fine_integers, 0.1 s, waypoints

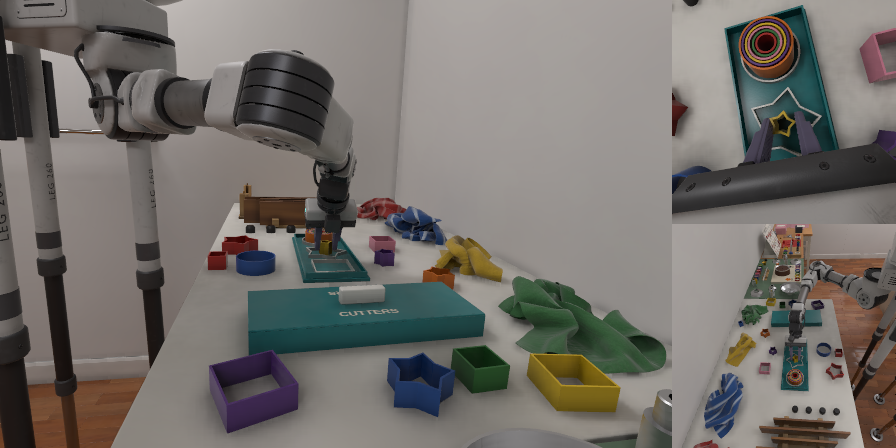R 499 292 34, -20 46 -87, 92 39 0, 30. Base. Camera 716 -567 272, -22 95 -21, 97 23 4
49895,29229,3418,-14744,-22383,-3916,3016,0,0,0

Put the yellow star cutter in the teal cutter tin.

49823,29210,3415,-14707,-22321,-4015,2632,-42,7,1
